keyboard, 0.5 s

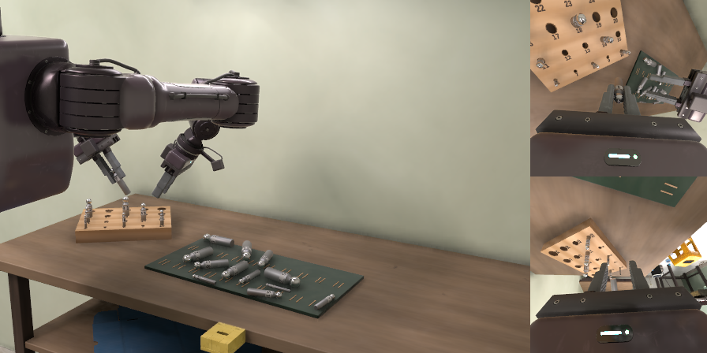R -253 435 1502, -53 84 9, -21 -2 -98, 37. L -372 413 1546, 54 83 -10, 82 -55 -16, 16. Base. Camera 586, 0 25 97, 100 -2 0

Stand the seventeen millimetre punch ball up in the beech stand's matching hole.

R> d89 f34 s1 k5 e8 l15 L> a33 f12 w65 i5 e4 j20 x16
